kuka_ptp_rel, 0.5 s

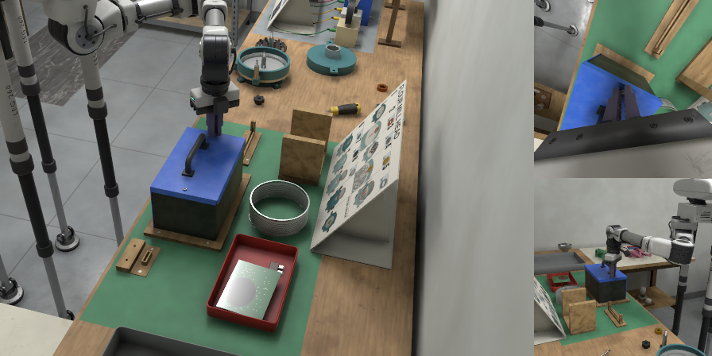R joints -69 91 85 128 85 93 156, 614 32 155, 0 0 -100, 58 81 0, 8. Torso joints 642. Base. Camera 1191 -965 967, -30 71 -64, 90 44 7

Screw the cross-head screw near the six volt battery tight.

PTP_REL {A1 -0.02, A2 0.05, A3 0.02, A4 0.01, A5 -0.01, A6 -0.05, A7 -1.00}
GRIP(22.8)
